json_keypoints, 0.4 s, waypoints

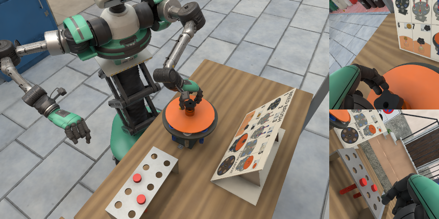R 475 -397 252, 48 -7 -87, 68 66 32, 27, tips 15 18 124, 15 76 125, 7 44 74, -10 40 66, -21 39 60. L 540 46 225, 0 -1 -100, -2 -100 1, 55, tips 15 -11 124, 23 -82 125, 6 -82 125, -10 -40 66, -21 -39 60. Base. Camera 1066 -374 966, -57 32 -76, 54 84 -5
{"right": {"points": [417.0, -388.4, 357.1, 459.0, -412.8, 244.9, 490.7, -381.9, 259.8], "thumb": [15.3, 18.0, 124.2], "index": [15.2, 75.5, 125.2], "middle": [6.6, 43.7, 73.7], "ring": [-9.6, 40.1, 66.0], "little": [-21.0, 38.7, 60.0]}, "left": {"points": [540.5, 46.4, 344.8, 539.6, 8.0, 225.0, 541.3, 83.3, 224.5], "thumb": [15.1, -11.3, 124.3], "index": [23.5, -81.6, 125.4], "middle": [6.4, -81.6, 124.9], "ring": [-9.7, -40.4, 66.1], "little": [-21.4, -39.2, 59.6]}, "base": [0.0, 0.0, 0.000]}

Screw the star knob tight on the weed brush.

{"right": {"points": [417.0, -388.5, 356.8, 459.0, -413.0, 244.6, 490.8, -381.9, 259.6], "thumb": [15.1, 17.8, 124.2], "index": [15.2, 76.0, 125.2], "middle": [6.7, 43.5, 73.2], "ring": [-9.7, 40.1, 65.8], "little": [-20.7, 38.6, 60.1]}, "left": {"points": [540.6, 45.9, 343.5, 537.8, 12.8, 223.7, 543.8, 77.6, 223.3], "thumb": [15.1, -16.3, 124.3], "index": [23.5, -76.6, 125.4], "middle": [6.5, -76.6, 124.9], "ring": [-9.7, -40.5, 65.6], "little": [-20.7, -38.7, 59.6]}}
